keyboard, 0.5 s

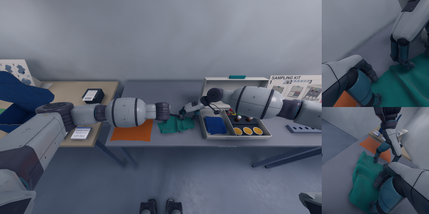R 198 646 438, 0 100 -1, -99 0 13, 42, tips 21 27 154, 30 89 155, 6 89 155. L 34 646 442, 0 100 0, -6 0 -100, 40, tips 21 -28 153, 30 -88 155, 6 -88 155. Base. Head 0 50. Camera 671, 0 77 64, 100 0 0

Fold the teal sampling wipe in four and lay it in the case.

R> f4 w1 L> f4
